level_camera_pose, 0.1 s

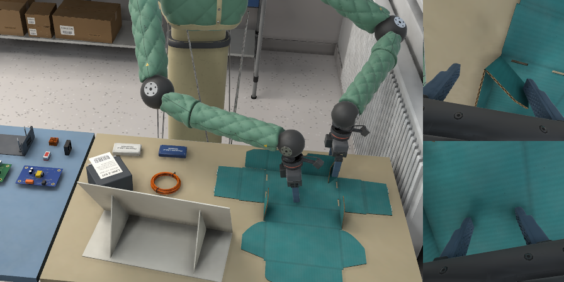R 338 1280 1324, 21 98 -2, -8 0 -100, 66. L 476 1236 1423, 0 100 0, -8 0 -100, 100. Base. Camera 2147, 3 63 78, 100 -4 0
R585820581521598498492500400066 L619809606500600500492500400100 B500500500

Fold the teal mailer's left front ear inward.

R585822581521598499492500400066 L614809606500600500492500400065
